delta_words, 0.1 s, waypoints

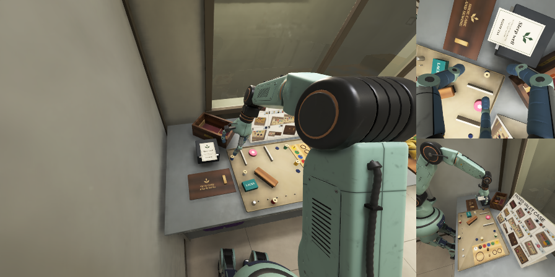R 124 531 423, -23 96 -17, -1 18 98, 85, tips 0 -51 147, 44 25 146, -44 25 147. Base. Camera 665, 0 75 66, 100 0 0

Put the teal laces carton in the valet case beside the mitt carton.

R right 24 down 15 near 49 tipaway 2 ccw 4 tipright 3 close 1t500500500i500500500m500500500 B500500500
